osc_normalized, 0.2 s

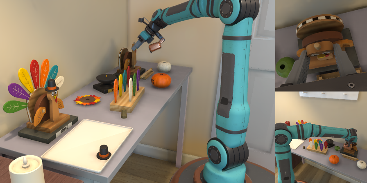R 626 -427 171, 64 -4 -77, -6 -100 0, 43. Base. Camera 109 1137 556, 28 -88 -37, -95 -31 2

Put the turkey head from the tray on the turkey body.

[-0.005, 0.003, -0.011, 0.000, 0.000, 0.000, 0.40, 0.000, 0.000, 0.000]
